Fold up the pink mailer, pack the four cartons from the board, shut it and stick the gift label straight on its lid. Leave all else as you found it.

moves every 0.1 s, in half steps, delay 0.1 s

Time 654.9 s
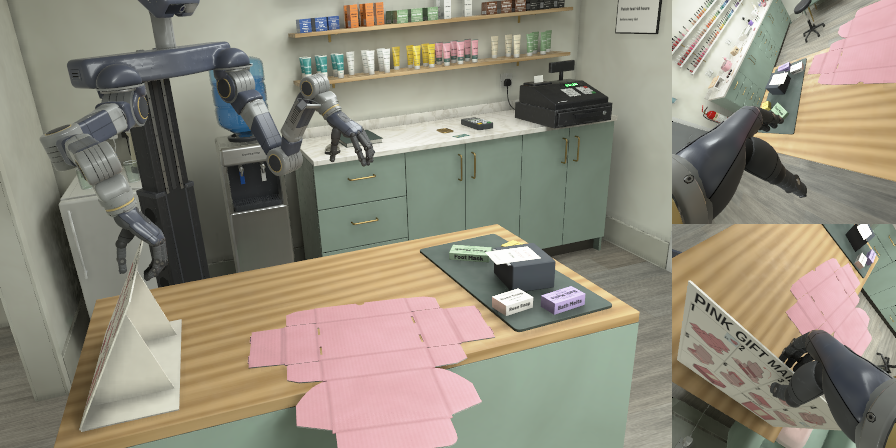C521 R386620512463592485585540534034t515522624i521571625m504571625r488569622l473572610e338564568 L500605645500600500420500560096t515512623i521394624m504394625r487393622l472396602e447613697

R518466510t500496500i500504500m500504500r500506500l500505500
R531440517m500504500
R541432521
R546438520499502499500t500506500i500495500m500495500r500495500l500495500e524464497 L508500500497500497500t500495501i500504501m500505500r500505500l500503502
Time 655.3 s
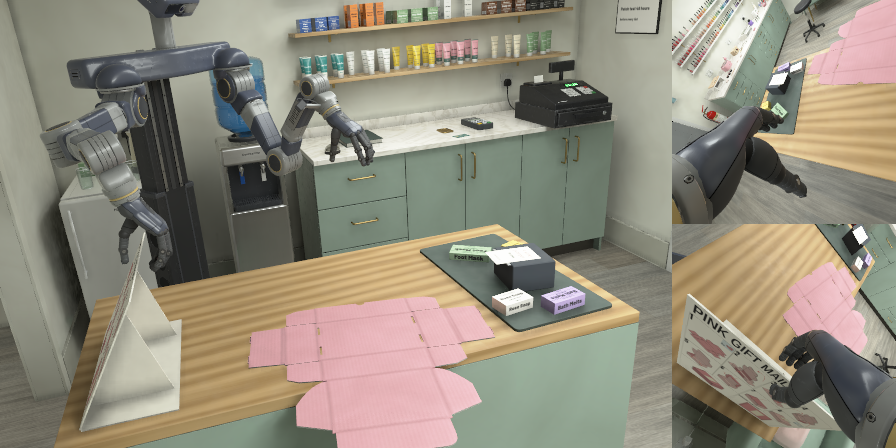C521 R390614514463592485585540534041t515519624i521575625m504575625r488576622l473578609e339561568 L500605645500600500420500560096t515512623i521394624m504394625r487393622l472396602e447613697

R562452524498510487500i500490500m500495500r500490500 L540502482489500488500t500489501i500512501m500512500r500512500l500509505
R576466526498516479500i500496500m500495500r500495500l500495500 L571502467483500477500t500489501i500513501m500512500r500512500
R588480525497520473500t500505500i500496500m500495500r500495500l500495500 L584504460479500473500t500487500i500512500m500512500r500512500l501509504
R593488525497522470500t500501500i500500501m500498500r500497500l500495500 L586504459479500473500t500488500i500511500m500512500r500512500l501510503
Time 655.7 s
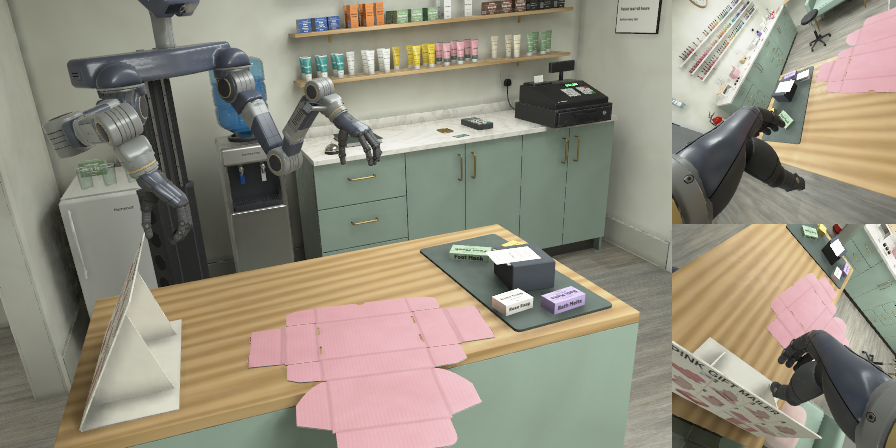C521 R404603518470594486590533528030t515524624i521568625m504571625r488569622l473573609e342557567 L509605641509599494421511560083t515502624i521406626m504404625r487404622l472403606e447614698

R589494524496522469500t500510498i500494499m500498499 L587504460477500471500t500488500i500511500m500512500r500512500l501510502
R582496520494520471500t500502500i500498500m500498500e504522501 L587504460477500471500t500487500i500511500m500512500r500512500l500512501
R576500515494520471500t501512497i500493498m500496499e503522503 L586506459477500471500t500488500i500511500m500512500r500512500l500512500
R574502513496522469500t500498501i500501501m500498501 L586504459476500470500t500490500i500512500m500512500r500512500l500512500
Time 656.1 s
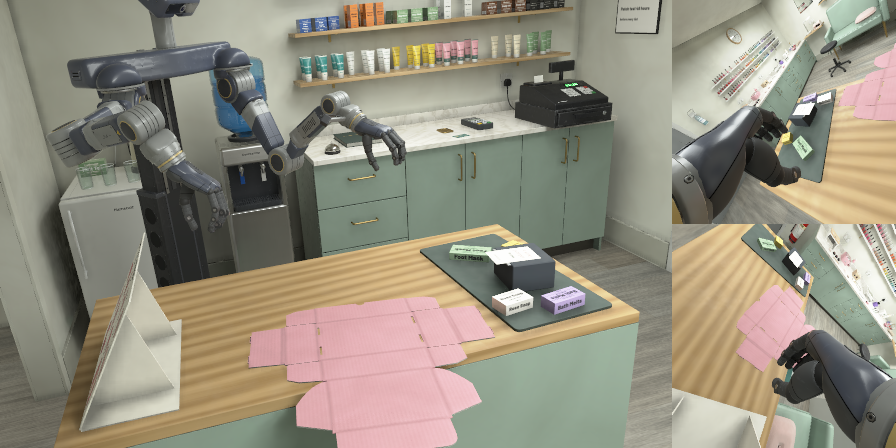C521 R424602523489599487599512512021t515531624i521565625m504568625r488566622l473568609e343562568 L529606630528593479426535557054t515488624i521419626m504418625r488418622l473416609e448613699

R574504510496522469500 L587504460476500470500t500491500i500512500m500512500r500512500l500512500
R574506510496522469500i500503501 L587506460477498471500t500491500i500506500m500505500r500505500l500505500
R574506510494522471500 L587506457477498471500t500497500i500504500m500505500r500504500l500504500
R574506510494522471500e519530506 L577504462479500473500t500497500i500502500r500502500l500502500
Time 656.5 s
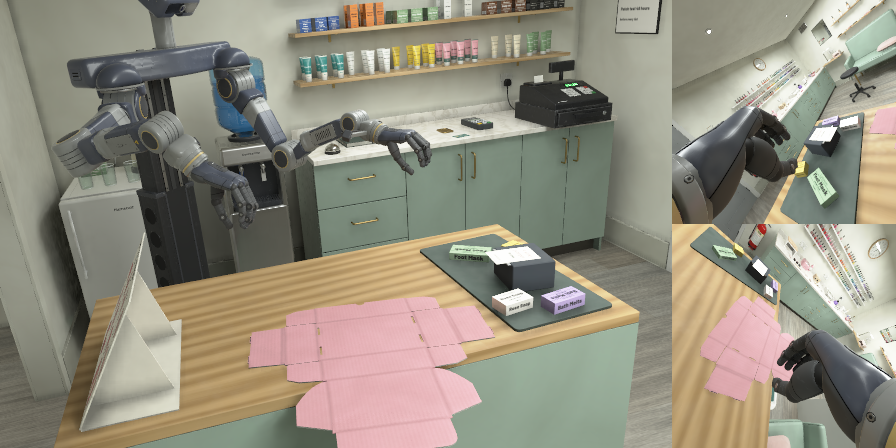C521 R442603525509598484599490495021t515529624i521565626m504566626r488566622l473568609e344569569 L549607620547581465436559549029t515476625i521433626m504432625r488432622l473430609e452610698

R574506510494520471500t500499500e524526506 L546502482t500497499i500504499
R574506510494520471500e529526507 L514500499494500495500t501487497i500508498m500504499
R573506512494522471500e533526508 L500496503497500497500t500499500i500500499m500500499
R573506512494522468500e539528511 Li500498501m500499500
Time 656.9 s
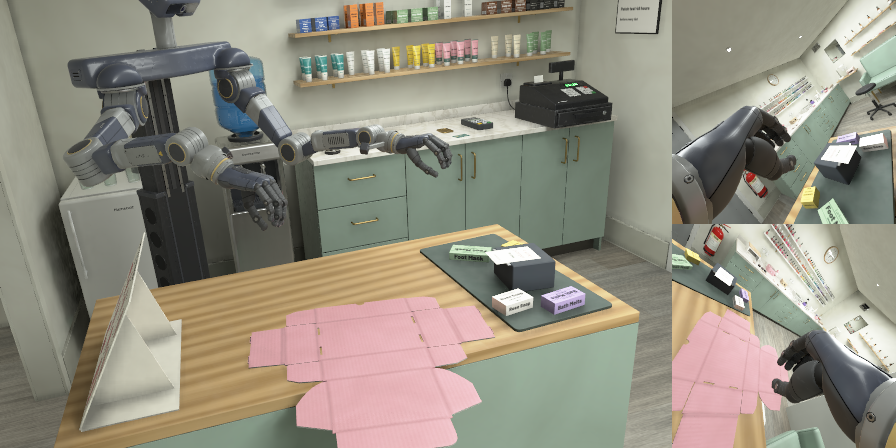C521 R460605526528594478593468480022t515528624i521565626m504566626r488566622l473568609e349575570 L560608614556571457443570543019t515470624i521437625m504435625r488434622l472432609e457605696

R576506512494522468500e550536516
R576508512494522471500 Li500498501
R578508512494522471500
R576506512494522471500
